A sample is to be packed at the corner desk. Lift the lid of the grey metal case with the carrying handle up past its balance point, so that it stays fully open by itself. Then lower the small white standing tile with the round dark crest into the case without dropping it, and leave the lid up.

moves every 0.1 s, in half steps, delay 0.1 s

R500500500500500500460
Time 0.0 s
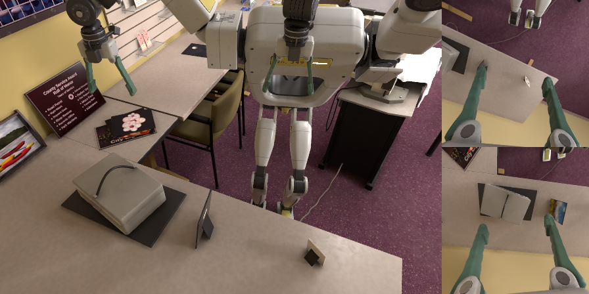C544 R409628449500600500599500485124e438546518 L548628444500600500599500485124e621550436

R498504499500496500460
R494510498498492499460
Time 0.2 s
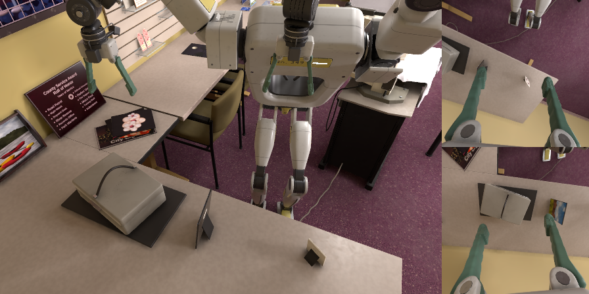C544 R409628449500600500599500485124e437546518 L548628444500600500599500485124e621550436

R491520495494484498460
R487528494491476498460
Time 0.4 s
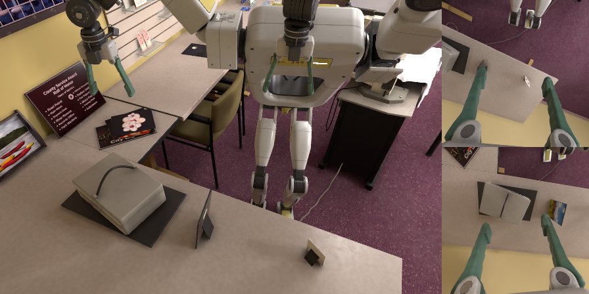C544 R408629448501600499599499489105e437547518 L548628444500600500599500485124e621550436

R484534491490470499462
R482536490487466500500
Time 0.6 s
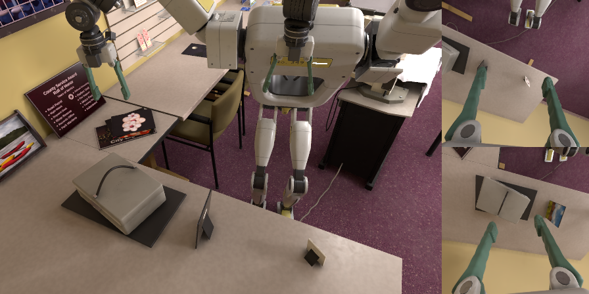C544 R406634447502600495600498502070e433550521 L548628444500600500599500485124e621550436

R482536490487464500500
R482534490487464500500
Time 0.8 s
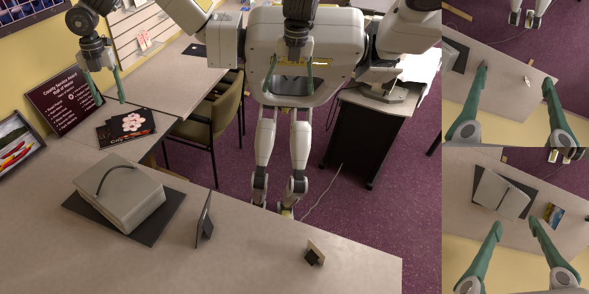C544 R405637446503600491599498513060e431552522 L548628444500600500599500485124e621550436

R485532490489464501500
R486532491490464499500
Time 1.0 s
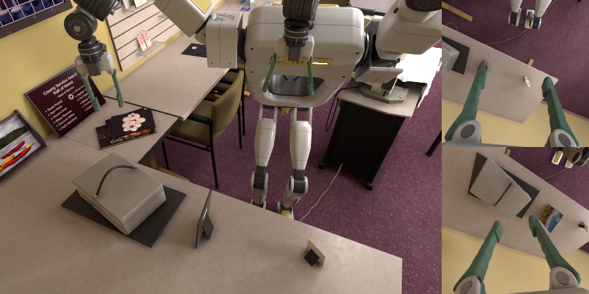C544 R403640445504599488597499526060e428555524 L548628444500600500599500485124e621550436

R486532491492464501500
R485530490492462501500
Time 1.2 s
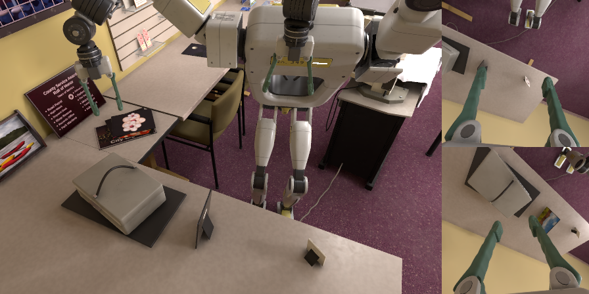C544 R401645444507599485591500542060e425558526 L548628444500600500599500485124e621550436

R486528491493462499500
R486528491493464499500
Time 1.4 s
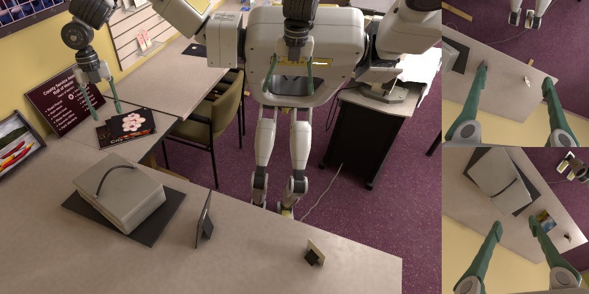C544 R400647443509598483586501552060e424559525 L548628444500600500599500485124e621550436

R488528492494464498500
R488526492494462498500
